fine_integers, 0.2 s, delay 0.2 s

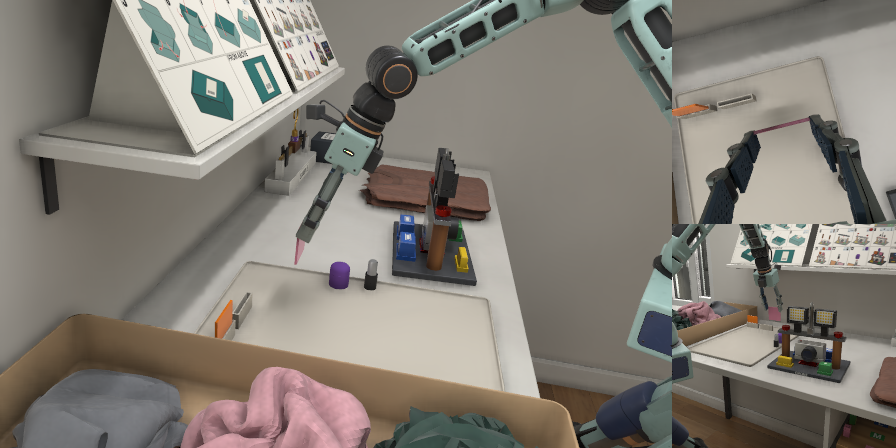R 603 263 159, 33 16 -93, 45 -90 0, 65. Base. Camera 81 995 530, 50 -78 -38, -82 -57 9
60254,26349,15885,-29250,-6886,-5621,6477,0,0,0

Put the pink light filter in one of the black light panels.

58438,17536,19891,-29244,-7035,-5619,6023,-12,4,1
